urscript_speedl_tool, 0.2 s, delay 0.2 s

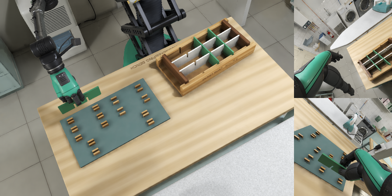R -329 905 542, 1 100 -1, 53 -1 -85, 0, tips 15 39 124, 23 55 126, 6 54 126, -10 40 58, -21 40 53. L 273 653 954, 0 100 0, -50 0 87, 96, tips 15 12 123, 21 -106 124, 4 -106 125, -13 -107 122, -28 -104 102. Camera 1038, -8 86 50, 100 9 0

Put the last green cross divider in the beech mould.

speedl(in_tool([0.201, 0.052, 0.000, -0.01, -0.02, -0.69]), a=5) # right
rq_move(255) # right
set_thumb([0.000, 0.000, 0.000]) # right
set_index([0.000, 0.000, 0.000]) # right
set_middle([0.000, 0.000, 0.000]) # right
set_ring([0.000, 0.000, 0.000]) # right
set_little([0.000, 0.000, 0.000]) # right
speedl(in_tool([0.000, 0.000, 0.000, 0.00, 0.00, 0.00]), a=5) # left
rq_move(0) # left
set_thumb([0.000, 0.000, 0.000]) # left
set_index([0.000, 0.000, 0.000]) # left
set_middle([0.000, 0.000, 0.000]) # left
set_ring([0.000, 0.000, 0.000]) # left
set_little([0.000, 0.000, 0.000]) # left
